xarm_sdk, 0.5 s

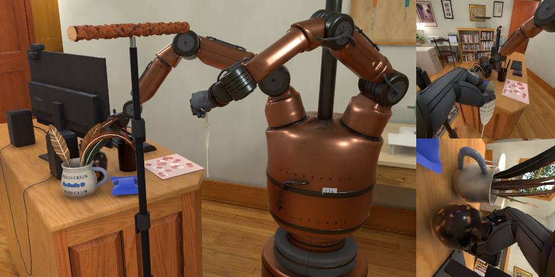R 262 -786 119, -20 -64 -74, 96 -27 -2, 58, tips 13 4 104, 18 74 105, 3 75 105, -11 77 102. L 342 -303 327, -74 -21 -64, -23 97 -5, 0, tips 13 -31 105, 18 -42 105, 3 -42 105, -11 -40 102. Camera 1413 154 598, -88 -37 -30, -38 92 -1
right.set_servo_cartesian([262.3, -786.3, 118.8, -178.1, 42.2, 75.9])
right.set_gripper_position(613)
right.move_thumb(12.5, 3.7, 104.4)
right.move_index(17.8, 74.0, 105.0)
right.move_middle(3.0, 74.9, 105.0)
right.move_ring(-10.6, 76.6, 102.4)
left.set_servo_cartesian([341.6, -303.3, 327.2, -175.6, -50.4, -169.8])
left.set_gripper_position(0)
left.move_thumb(12.9, -31.2, 104.5)
left.move_index(17.8, -42.0, 105.5)
left.move_middle(2.8, -41.5, 104.7)
left.move_ring(-10.5, -40.3, 102.1)

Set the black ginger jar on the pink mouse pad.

right.set_gripper_position(443)
right.move_thumb(12.6, 13.0, 104.4)
right.move_index(17.7, 69.6, 106.1)
right.move_middle(3.0, 65.5, 105.0)
right.move_ring(-10.5, 68.0, 102.4)
left.set_servo_cartesian([341.6, -303.3, 327.3, -175.6, -50.4, -169.9])
left.move_thumb(12.3, -47.2, 98.5)
left.move_index(16.8, -36.1, 102.7)
left.move_middle(3.5, -36.8, 102.1)
left.move_ring(-10.5, -39.9, 102.2)
